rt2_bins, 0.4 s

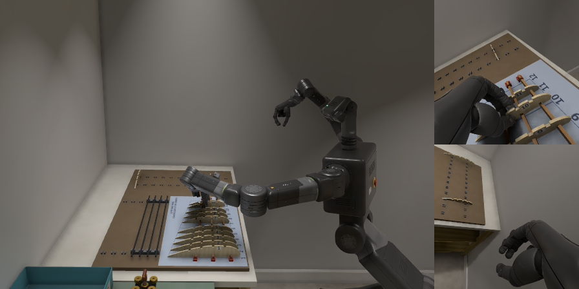R 430 -203 333, 0 0 -100, 100 0 0, 14, tips 15 32 125, 23 62 125, 7 61 125, -10 40 66, -22 40 59. L 564 297 50, -16 -22 -96, -51 86 -12, 0, tips 15 -40 124, 24 -54 125, 6 -53 126, -10 -43 56, -22 -42 50. Base. Camera -242 1615 820, 48 -82 -31, -86 -51 4

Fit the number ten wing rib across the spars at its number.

0 128 128 128 128 128 128 216 128 128 128 128 128 128 128 128 128 128 128 128 128 128 128 127 128 124 132 121 127 255 128 128 128 128 128 128 128 128 128 128 128 128 128 128 128 128 128 128
